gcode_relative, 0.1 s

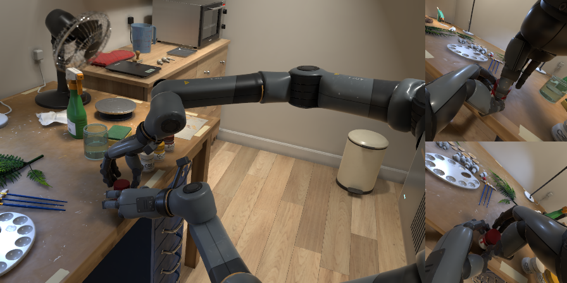R 720 -103 58, 0 -1 -100, 100 9 0, 41, tips 17 18 123, 26 75 125, 6 76 124, -15 75 121. L 715 -99 22, 67 -56 -50, -67 -74 -6, 35, tips 17 -24 123, 26 -75 124, 6 -75 124, -14 -43 56. Camera 294 562 570, 27 -86 -44, -94 -34 9

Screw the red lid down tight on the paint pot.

T1 G91 G1 X0.3 Y0.3 Z-0.5 A0.0 B0.0 C0.0 S20.9
T1 M100 (thumb) 0.0 3.4 0.0
T1 M100 (index) -0.1 -3.6 0.4
T1 M100 (middle) 0.0 -3.9 0.0
T1 M100 (ring) 0.5 -3.5 0.0
T2 G91 G1 X0.0 Y0.0 Z0.0 A0.0 B0.0 C0.0 S19.6
